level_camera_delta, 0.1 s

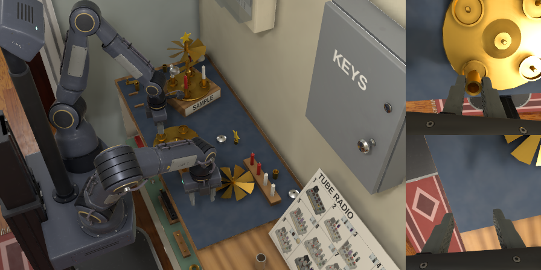R -35 1250 903, 0 100 0, 97 0 23, 51. L -195 1311 1274, -1 100 1, 23 1 -97, 20. Base. Camera 1386, -2 73 69, 100 3 0

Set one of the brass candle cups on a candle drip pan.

R500500500500500500500 L500510499500500500490
